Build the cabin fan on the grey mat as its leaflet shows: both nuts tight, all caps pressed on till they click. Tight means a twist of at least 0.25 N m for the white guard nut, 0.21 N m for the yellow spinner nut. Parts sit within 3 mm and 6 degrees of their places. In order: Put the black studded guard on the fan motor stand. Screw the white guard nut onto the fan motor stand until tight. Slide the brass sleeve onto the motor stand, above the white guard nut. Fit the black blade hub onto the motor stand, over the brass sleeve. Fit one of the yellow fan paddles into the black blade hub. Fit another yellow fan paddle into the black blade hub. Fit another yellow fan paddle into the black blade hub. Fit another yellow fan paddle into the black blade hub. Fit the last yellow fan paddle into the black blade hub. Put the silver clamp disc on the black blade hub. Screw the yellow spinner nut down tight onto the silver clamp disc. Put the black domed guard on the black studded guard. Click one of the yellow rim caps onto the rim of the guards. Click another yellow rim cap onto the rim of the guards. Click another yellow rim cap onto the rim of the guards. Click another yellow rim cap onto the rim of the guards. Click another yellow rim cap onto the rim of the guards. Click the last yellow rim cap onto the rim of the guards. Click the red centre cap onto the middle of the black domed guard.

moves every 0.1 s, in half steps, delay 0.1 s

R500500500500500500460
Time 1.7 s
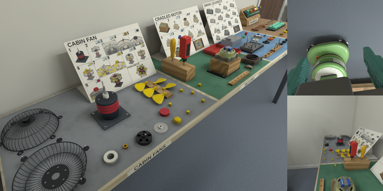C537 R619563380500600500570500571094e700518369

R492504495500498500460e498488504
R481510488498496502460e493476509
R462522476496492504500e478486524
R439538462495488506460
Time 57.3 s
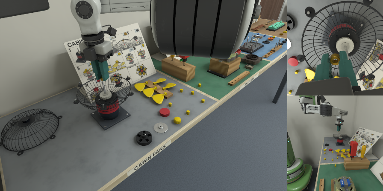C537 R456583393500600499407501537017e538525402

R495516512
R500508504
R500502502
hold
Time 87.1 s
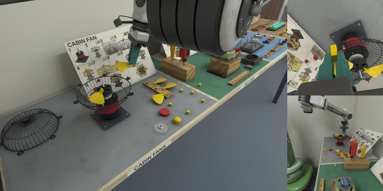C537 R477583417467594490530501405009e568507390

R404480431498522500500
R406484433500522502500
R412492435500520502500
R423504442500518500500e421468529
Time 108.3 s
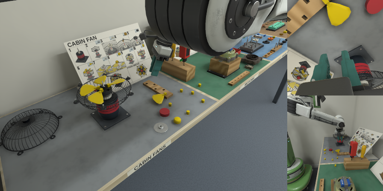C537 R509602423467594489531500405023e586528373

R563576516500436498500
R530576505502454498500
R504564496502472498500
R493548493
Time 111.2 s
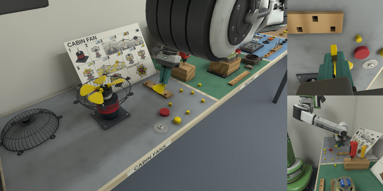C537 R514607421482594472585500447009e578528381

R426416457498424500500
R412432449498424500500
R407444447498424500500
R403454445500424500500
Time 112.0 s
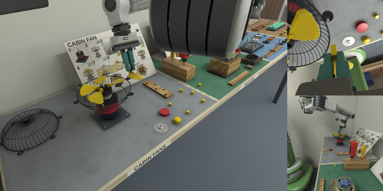C537 R477582400518594471585500553009e543513401

R416488458500438500500
R441512470500454500500
R465534483500470500500
R486542495500486502500
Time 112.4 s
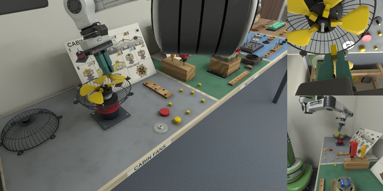C537 R462582393528594481558499582009e526513405

R496534498
R502522500
R500510500
hold
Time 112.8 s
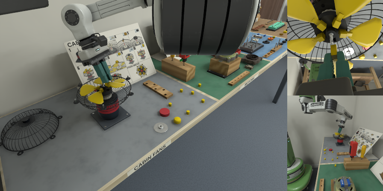C537 R461589392528594482554500584009e525516405

hold
hold
R500510500500502500500
R500520500500504498500
R500524500
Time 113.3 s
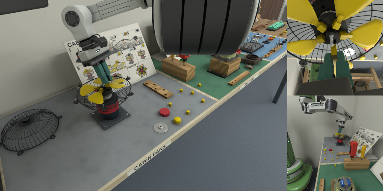C537 R461590392528594481555500583009e525518405

R500520500500502500500
R500512500
hold
hold
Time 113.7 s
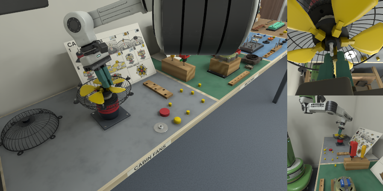C537 R461594392528594481556500583009e525519405

hold
R500506498
R500514498500500500510
R500512500500500500508
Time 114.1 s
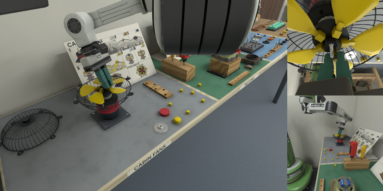C537 R461595392528594481556500583009e524520405

R500506500
hold
hold
hold
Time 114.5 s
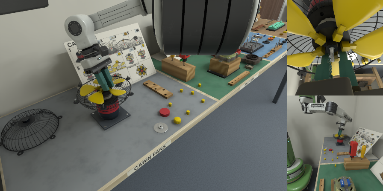C537 R461596392528594481556500583017e524521405

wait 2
R502484500
R502468500500500500517
R508448497
R519440492
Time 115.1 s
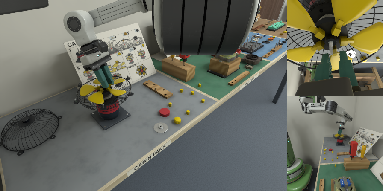C537 R461590392528594481556500583021e526517405

R546454482
R571482471
R592512463502504504500
R602532457505510509500
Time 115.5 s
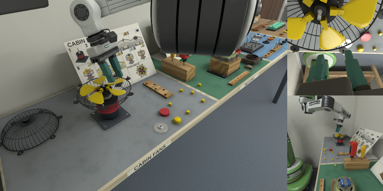C537 R475585387527595482557500582034e540513402

R606544458509514513500
R602548457512518517500
R596558461516520518500
R590568464516520518500
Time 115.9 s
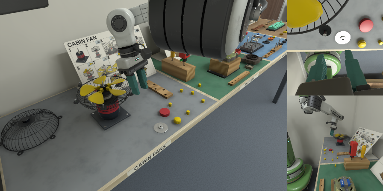C537 R496596378514598488567500574034e568517390

R573584473516520518500e603548413
R554596479517520516500e580564419
R529596489513516511500e546568442
R511586495509510507500e517560467
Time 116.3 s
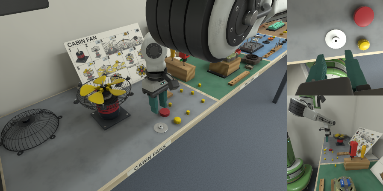C537 R508615374502600498576500565034e585529374

R502564500e501544486
R500542500
R500520500
R500508500500500500500
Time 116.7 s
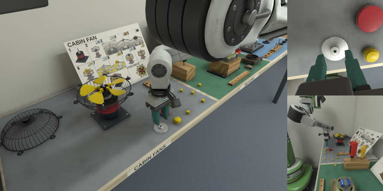C537 R508625374500600500578500563034e585536372

hold
hold
hold
R500512500
R500528498
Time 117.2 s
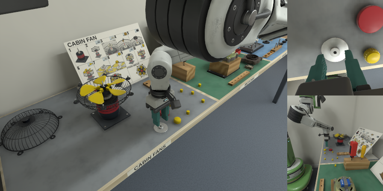C537 R508626374500600500578500563034e585536372

R500534498
R500530498500500502475
R500520500
hold
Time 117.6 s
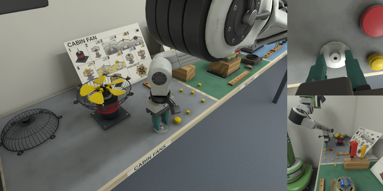C537 R508632374500600500577500563034e584540372

R500502500
hold
hold
hold
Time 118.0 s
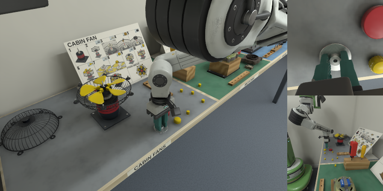C537 R508633374500600500578500563019e584540372

hold
hold
R500486500e502496498
R500468500e506486499
R500438500500502500500e510466501
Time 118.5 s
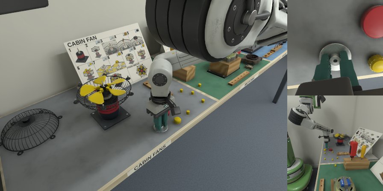C537 R508630374499600500578500563019e585539372

R498414502500506500500e510450505
R492394503500508500500e505440511
R483386506500510500500e498438516
R469386513500510500500e483442529
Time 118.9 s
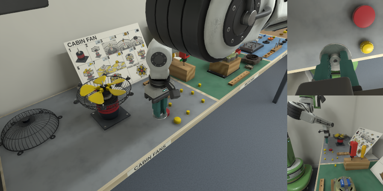C537 R507609375499600500581500559019e586527374

R452394520500510500500e462450545
R431414530498510498500e438466564
R412432538498512500500
R397454544500512500500
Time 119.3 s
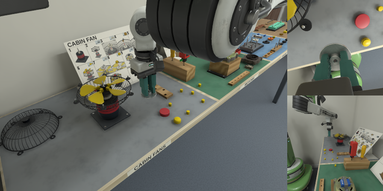C537 R493590380500600499585500553019e575519385

R389470546500512500500
R387478548500510500500
R389482548502510502500
R397486544502510502500
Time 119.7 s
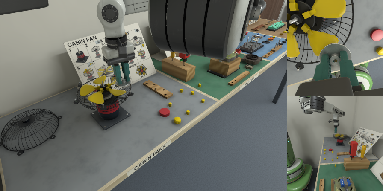C537 R470585390500600499589500546019e552517399

R408492537502510502500
R433500528
R462506517502504500500
R485508509
